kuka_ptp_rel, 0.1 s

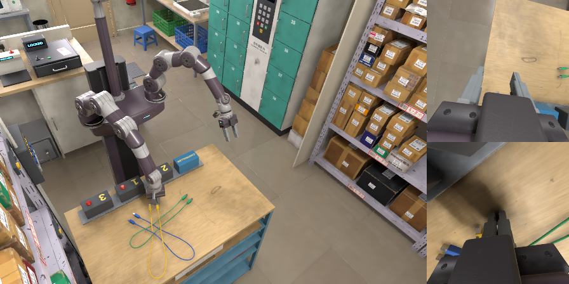R joints -13 62 39 52 0 28 -143, 495 -90 12, 0 0 -100, 41 91 0, 7. L joints 31 26 30 88 56 19 -83, 525 393 258, 49 -2 -87, -3 -100 1, 50. Torso joints 875. Base. Camera 1340 -459 1358, -54 47 -70, 62 78 5

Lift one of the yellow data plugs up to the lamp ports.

R: PTP_REL {A1 0.00, A2 -0.45, A3 0.13, A4 0.31, A5 -0.02, A6 0.01, A7 0.02}
R: GRIP(0.1)
